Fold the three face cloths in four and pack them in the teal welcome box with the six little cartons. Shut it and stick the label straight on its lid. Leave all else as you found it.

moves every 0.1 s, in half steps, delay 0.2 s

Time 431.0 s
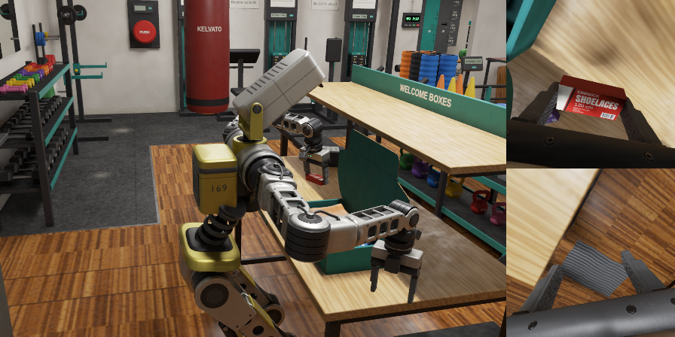C519 R589671503500600500585500448081e529611464 L565659675517598513437500577079e503605718

L494486424500530502500e552478482
L498492423500528502500e559482477
L499496419498520500500e565482471
L498500415498512500500
L500500409500506500500
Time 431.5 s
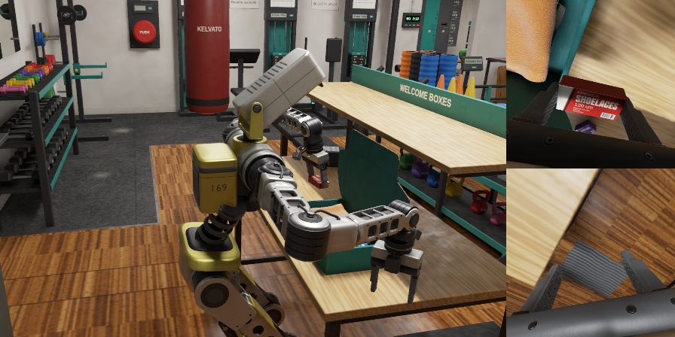C519 R589671503500600500585500448081e529610464 L563655655519598509460500592079e516599714

L503500406500506500500
L504500402498506500500
L502500402498506500500e579484421
L502502400500506500500e575484413
L504502400500508500500e566488407
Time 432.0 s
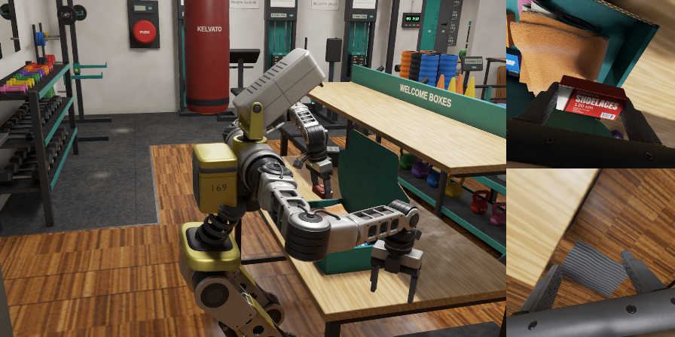C519 R589671503500600500585500448081e529610464 L563655630520598507466500594079e538595699

L504502402498508500500e555492409
L503500404498506500500
L502502410500506500500
L503504414500508500500
L501502422498508500500
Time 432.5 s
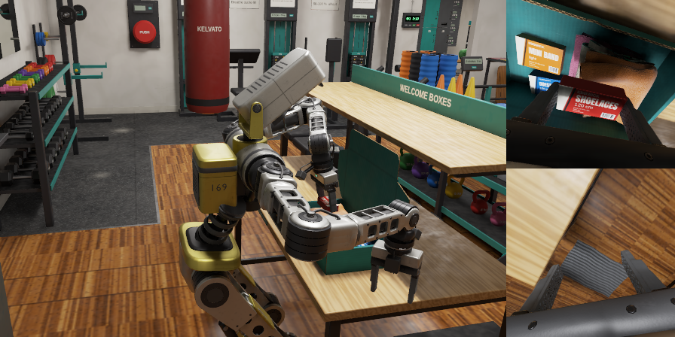C519 R589671503500600500585500448081e529610464 L564656604520598506472500596079e555592674

L499504428498506500500
L494512433
L489522437
L484536449
L485544461
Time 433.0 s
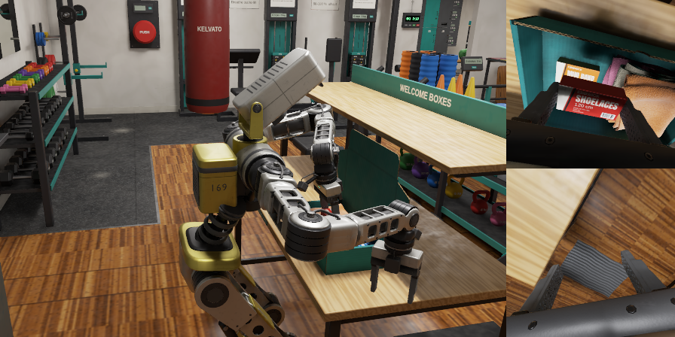C519 R589671503500600500585500448081e529610464 L563658584520598505476500597079e561593654

L491548479
L498548493e503518488
L502548500500502500500e503518497
L504548501e503520497
L504540501
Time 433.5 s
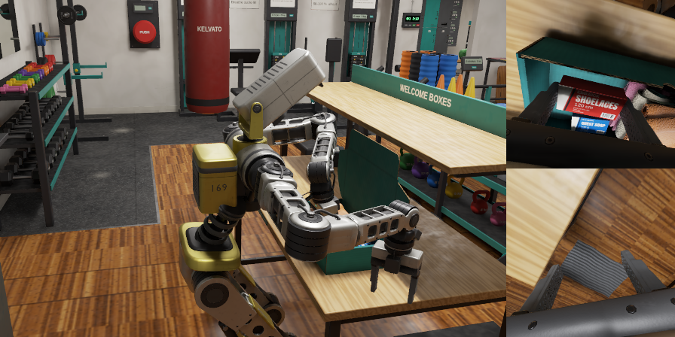C519 R589671503500600500585500448081e529610464 L561670577520598505477500597079e562599643

L504530501
hold
L500504500
hold
hold
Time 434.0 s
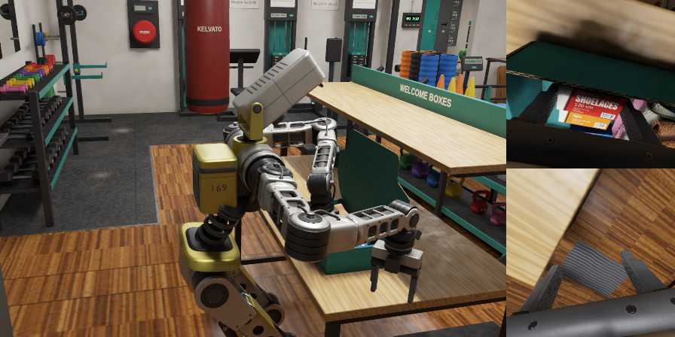C519 R589671503500600500585500448081e529610464 L562678577520598505477500597079e563603642

L502506500
L502512500
L502518500
L500522500
L500524500
L500524500
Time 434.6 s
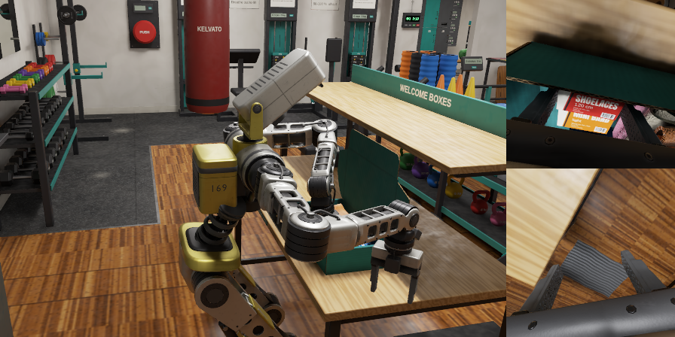C519 R589671503500600500585500448081e529610464 L562681577520598505477500597079e563605642

L502518500
L502512500
hold
hold
L500500500
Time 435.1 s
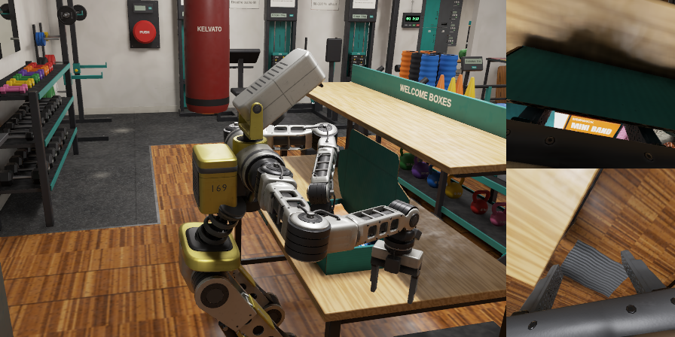C519 R589671503500600500585500448081e529610464 L562686577520598505477500597079e563608641

hold
L500500500500500500496
hold
hold
L500500500500500500506
hold
hold
L500500500500500500510
L500500500500500500509
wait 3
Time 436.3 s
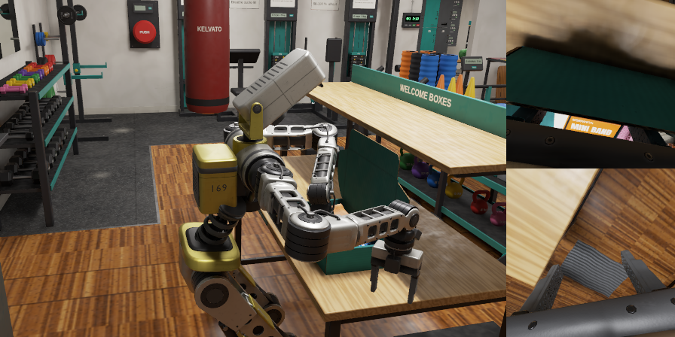C519 R589671503500600500585500448081e529610464 L562686577520598505477500597088e563608641

hold
L494490499
L488476497
L486464497
L488458497
L492456498
L496454499
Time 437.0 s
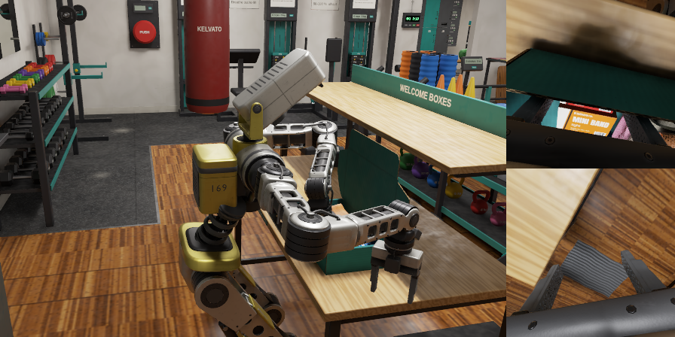C519 R589671503500600500585500448081e529610464 L560680577520598505477500597088e563606641

L500450502500500502500e496470507
L504448507499500504497
L514446520499500506500
L519446531498498508500
L517456539498496508500
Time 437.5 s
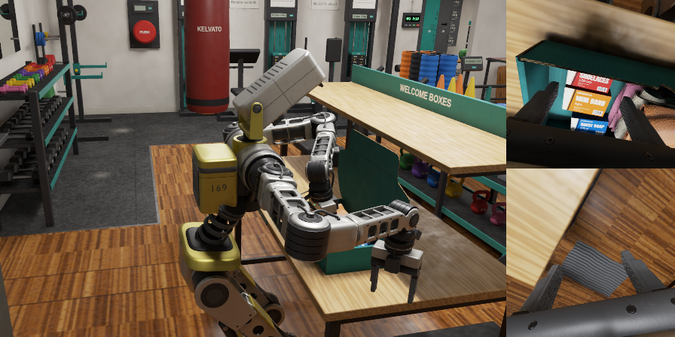C519 R589671503500600500585500448081e529610464 L560667578519598504477500597085e562599644

L511472546499494506500
L505486557499488504500
L500492566499484504497
L498494576500482502500
L495496585500480502497e472492582
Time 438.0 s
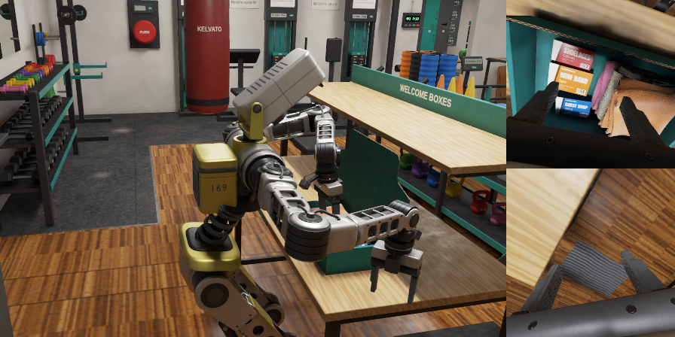C519 R589671503500600500585500448081e529610464 L563658590513599503471500596085e561595658

L496498594500480502500
L494496599500482502500
L495496604500482502500
L494498608501480502500
L494500608501480502500
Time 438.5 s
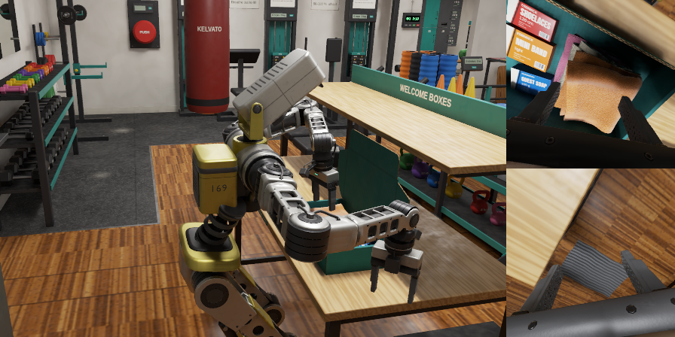C519 R589671503500600500585500448081e529611464 L562657614511599504455501589081e552595681

L496498608500482502497
L496498608500482502500e409510578
L497500606500480502500e408510564
L498500598501480502500
L499500595501480502500
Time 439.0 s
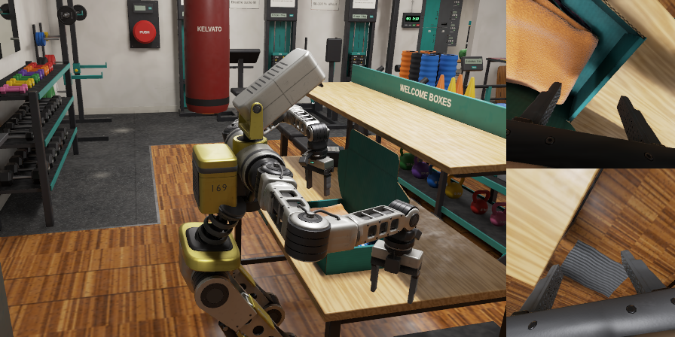C519 R589671503500600500585500448081e529610464 L561657643508600505440501580078e531598705

L504506594500476502500
L510516595500474502500
L518526595502472500500
L526534595502472500500
L531540590502470500500
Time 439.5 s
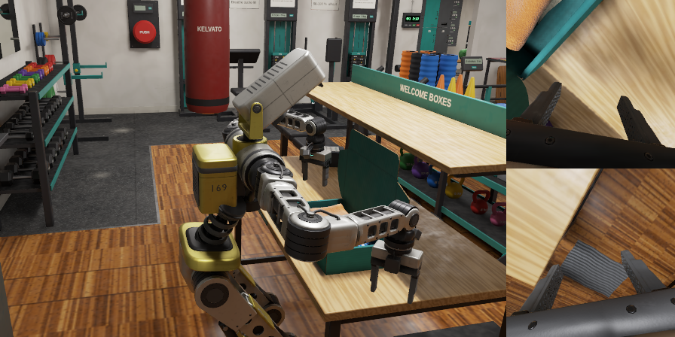C519 R589671503500600500585500448081e529610464 L562659669505600506424500565078e509603716

L535540583502470500500
L541534566502472500500e506502499
L545526550502474500500
L555516534500478498500
L563510522500484498500
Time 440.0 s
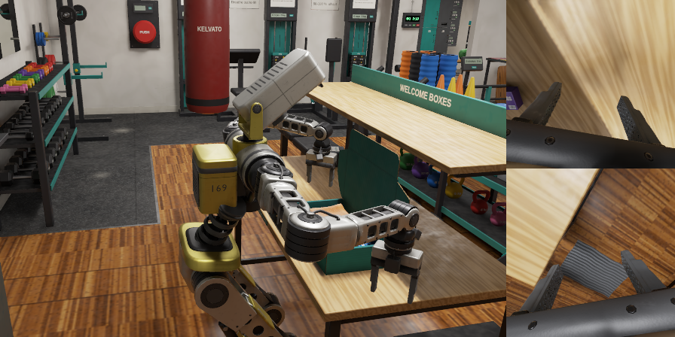C519 R589671503500600500585500448081e529611464 L571669690502600508409499542078e505607718

L577506513500488498500
L590504510500490498500
L593504506500490498500
L592502502500490498500e578498457
L583502498500494498500e573500456
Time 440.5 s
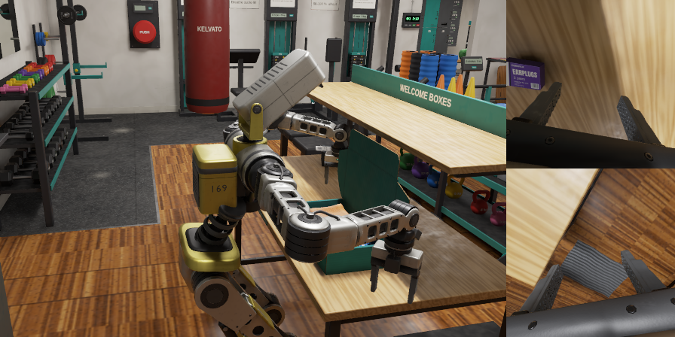C519 R589671503500600500585500448081e529611464 L591671695502600508404499530078e519608713

L574502491500496498500e562500456
L564504483
L558502475
L543502476
L528500480
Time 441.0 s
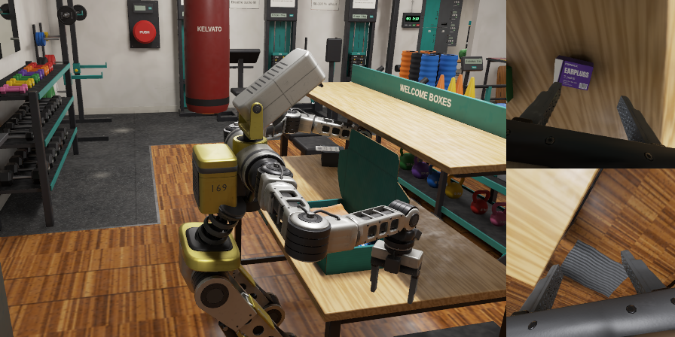C519 R589671503500600500585500448081e529610464 L611672693502600508403500525078e538608701

L513500489
hold
hold
hold
L501512502500500500497
L501524504500500500495
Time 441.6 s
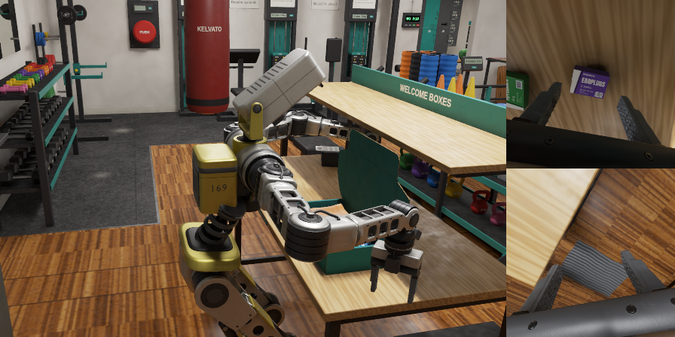C519 R589671503500600500585500448081e529610464 L616672689502600508403500525078e544609695

L501534504500498500500
L503538505
L503538505
L501534504
L500530502
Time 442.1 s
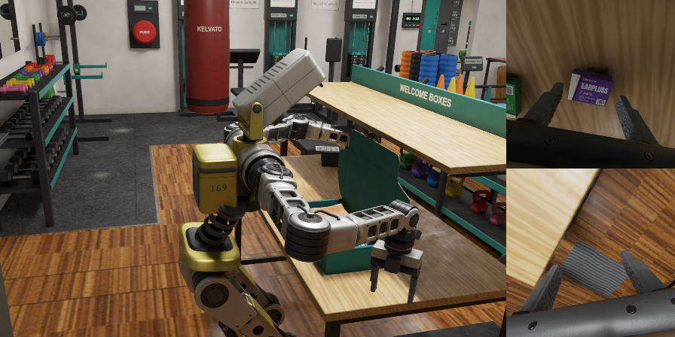C519 R589671503500600500585500448081e529610464 L617680690502600508403500524073e545612694

L500526502
L501520502
L502512500
L500506498
hold
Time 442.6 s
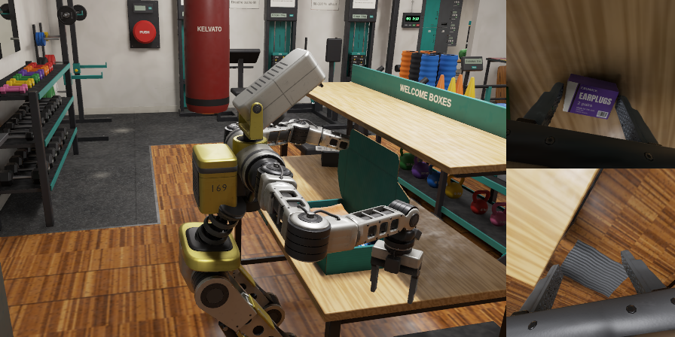C519 R589671503500600500585500448081e529610464 L617687691502600508403500524073e545617694

hold
hold
L500500502500500500497
hold
L500500500500500500497
hold
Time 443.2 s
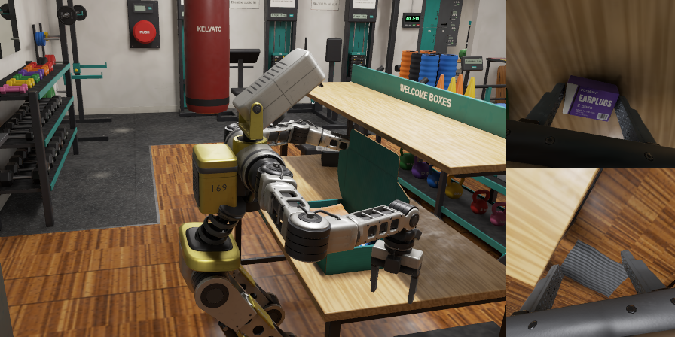C519 R589671503500600500585500448081e529610464 L617687691502600508403500524070e545617693

L500500500500500500497
hold
L500500500500500500497
hold
L500500500500500500497
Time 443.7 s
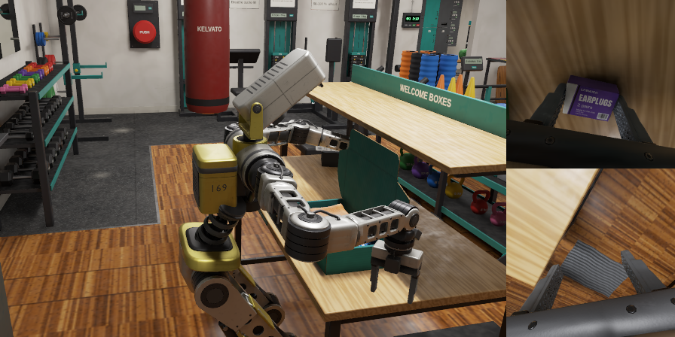C519 R589671503500600500585500448081e529610464 L617687691502600508403500524060e545617693

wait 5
L500484500
L498468501
L495456505
L489456510e488470516
L485460513500504500500
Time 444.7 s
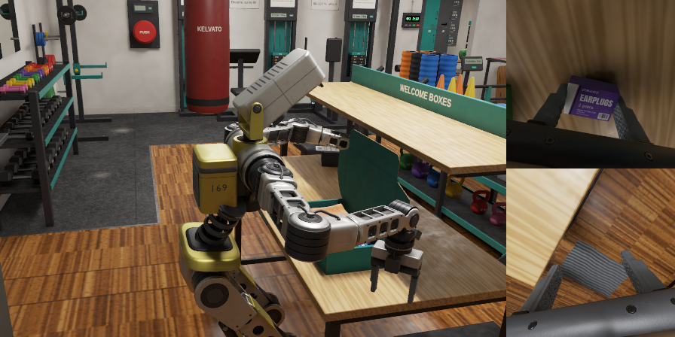C519 R589671503500600500585500448081e529610464 L617684691503600508403500524059e545615694

L478468513500512502500
L462476520500522502500
L444482527500530500500
L428486532500534500500
L421486530500534500500
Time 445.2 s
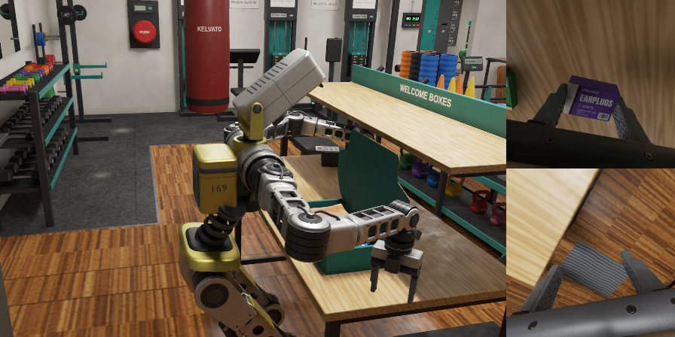C519 R589671503500600500585500448081e529611464 L611674695503600508405500533059e539610700

L421488522500534500500
L422490514500534500500
L423490502500534502500
L422492491500532502500e426492525
L420492480500532502500
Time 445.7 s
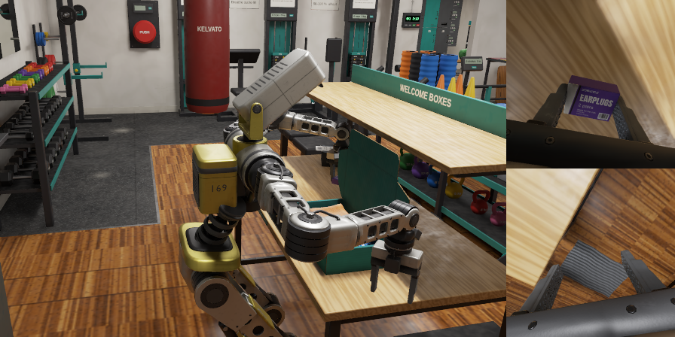C519 R589671503500600500585500448081e529611464 L591671701506600507420500560059e518608714

L424492475500534502500
L433492471500534502500
L447490466500532500500
L461486457500528500500
L473480450500522502500
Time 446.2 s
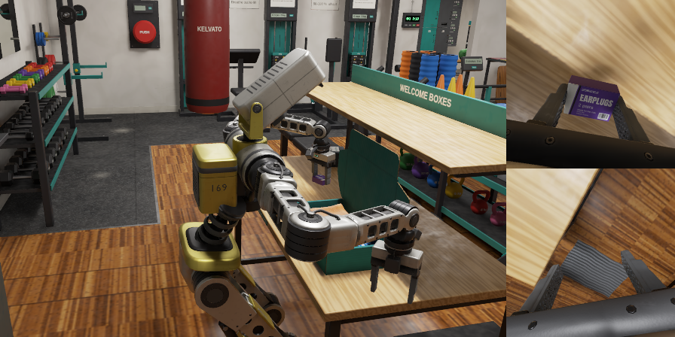C519 R589671503500600500585500448081e529610464 L571669696507600505443500582059e499608719

L481474436500518502500
L485470420498518501500
L486466406500518500500
L486466398500516500500e554474489
L488470396500516500500e566472483
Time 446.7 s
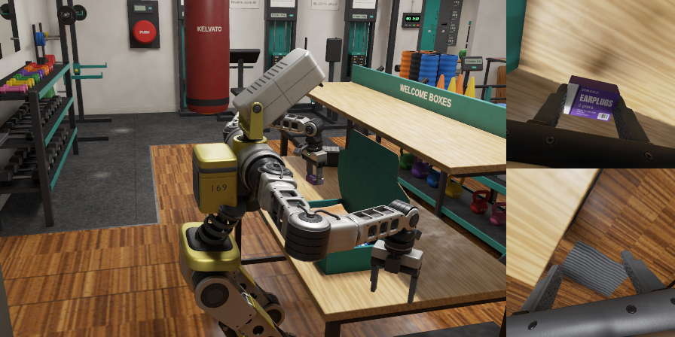C519 R589671503500600500585500448081e529610464 L563663681508600503462500592059e498607719

L492476397498516501500e577472474
L496486398498512501500
L498494401500508500500
L500498401
L502500402
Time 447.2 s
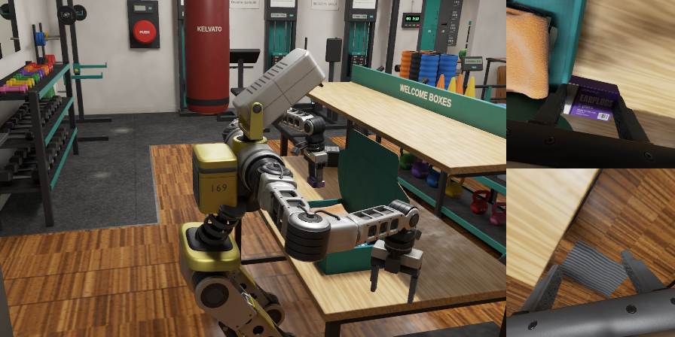C519 R589671503500600500585500448081e529610464 L561656654508600502475500597059e517600713

L504502400e587480431
L507502397e583478424
L507500397
L507500397
L508502399
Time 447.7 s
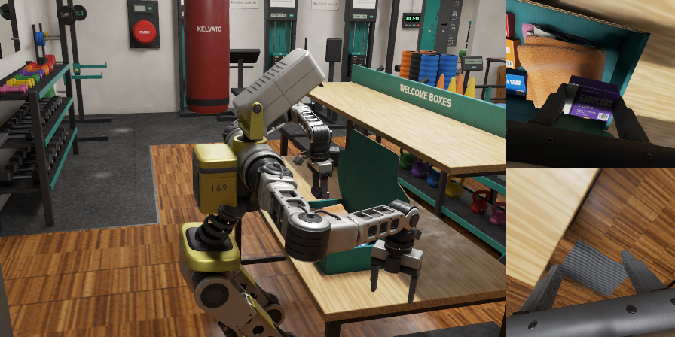C519 R589671503500600500585500448081e529610464 L561656627508600503476499597059e541595696

L507502403
L506502409498502500500
L503502412
L502504418
L500506424e518498428
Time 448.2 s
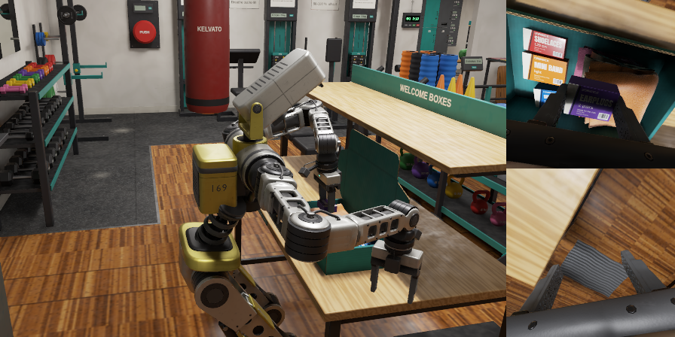C519 R589671503500600500585500448081e529610464 L563656598508600503477499597059e558594666

L499516430e513502429
L495530435
L494542455
L496548476
L500554492
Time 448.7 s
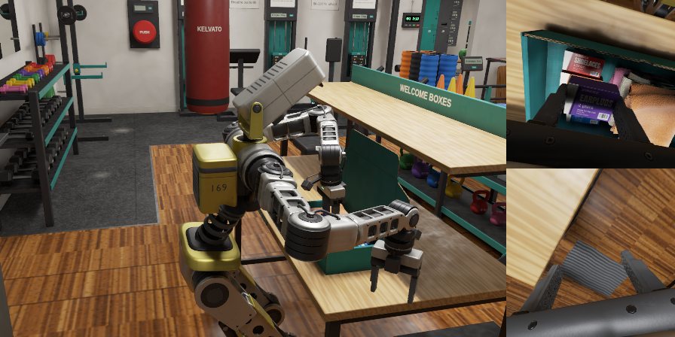C519 R589671503500600500585500448081e529610464 L562661579508600502477500597059e562596648

L500556498
L502552500
L502544500
L500536500
L500530500
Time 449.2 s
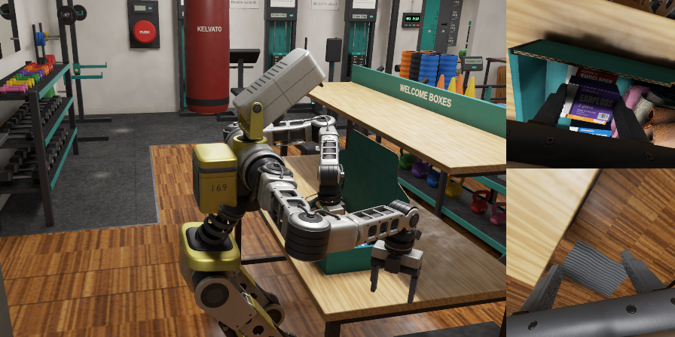C519 R589671503500600500585500448081e529610464 L562674577508600502477500597059e563603646

L500520500
L500510500
L500504500
hold
hold
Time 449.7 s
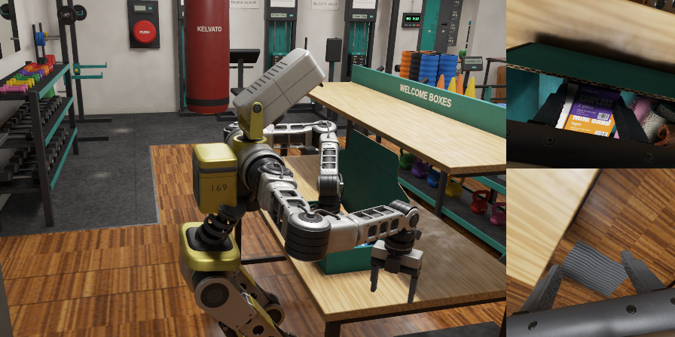C519 R589671503500600500585500448081e529610464 L562681577509600502477500597059e563606645

L500500500500500500496
hold
hold
hold
L500500500500500500510
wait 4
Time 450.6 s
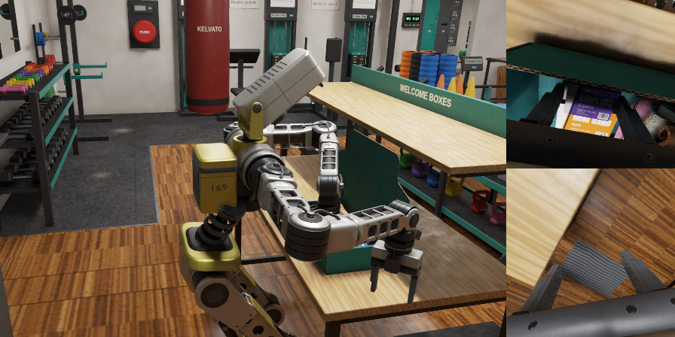C519 R589671503500600500585500448081e529610464 L562681577509600502477500597069e563607645

hold
L498488500
L496476499e498478500
L496466501e498474501
L496458499
L500452502
L501448504500502500504
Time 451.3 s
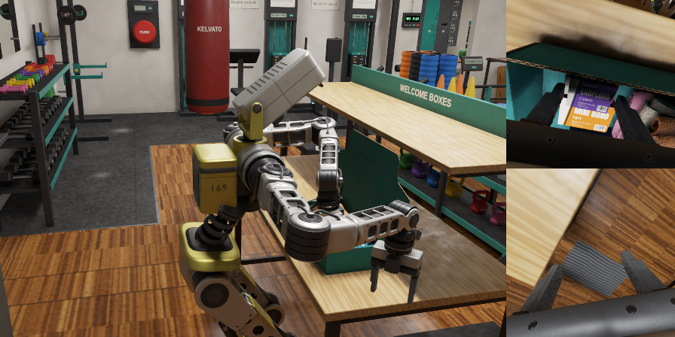C519 R589671503500600500585500448081e529610464 L562675577509600502477500597069e563603646

L504444517500502498500
L505442530500504498500
L506456543500506498500
L504474550502504499505
L502486558503504497500
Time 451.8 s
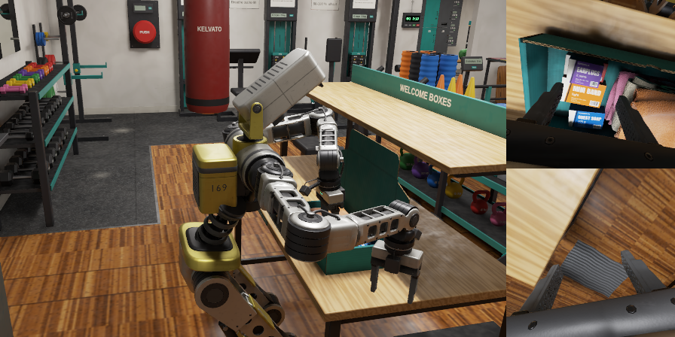C519 R589671503500600500585500448081e529610464 L562661582510599502479500598073e562596651

L500492566501504496500
L501496579501504496500e477490577
L499496586501504496505
L498496592501504496500
L498498598
